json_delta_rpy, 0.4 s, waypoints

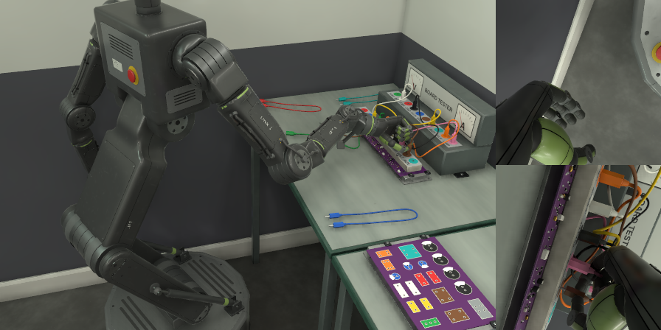R 588 -453 864, 23 -88 -41, 97 24 1, 0, tips 17 36 107, 18 56 110, 6 46 63, -10 43 55, -22 42 51. L -161 304 439, -69 -32 -65, -40 -58 71, 36, tips 15 -21 124, 21 -72 126, 4 -73 125, -12 -73 122, -27 -75 109. Base. Camera -602 -1142 1668, 53 64 -55, 77 -64 -1

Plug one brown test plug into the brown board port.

{"right": {"position": {"x": -5.9, "y": 2.3, "z": -16.0}, "rotation": {"roll": 3.1, "pitch": -2.8, "yaw": 0.3}, "thumb": {"thumb_x": 4.8, "thumb_y": 25.8, "thumb_z": -19.3}, "index": {"index_x": 7.1, "index_y": -26.3, "index_z": -23.1}, "middle": {"middle_x": 0.5, "middle_y": 0.0, "middle_z": -0.7}, "ring": {"ring_x": -0.1, "ring_y": -0.5, "ring_z": 0.3}, "little": {"little_x": 0.6, "little_y": -0.6, "little_z": 0.2}}, "left": {"position": {"x": 0.6, "y": -0.3, "z": 0.5}, "rotation": {"roll": -0.3, "pitch": 0.1, "yaw": -0.2}, "thumb": {"thumb_x": -0.1, "thumb_y": -0.1, "thumb_z": 0.0}, "index": {"index_x": 0.0, "index_y": 0.0, "index_z": -0.2}, "middle": {"middle_x": 0.0, "middle_y": -0.1, "middle_z": 0.2}, "ring": {"ring_x": 0.0, "ring_y": 0.1, "ring_z": 0.0}, "little": {"little_x": 0.0, "little_y": -0.6, "little_z": 0.3}}, "base": {"forward": 0.1, "left": 0.2, "turn_left": 0.0}}
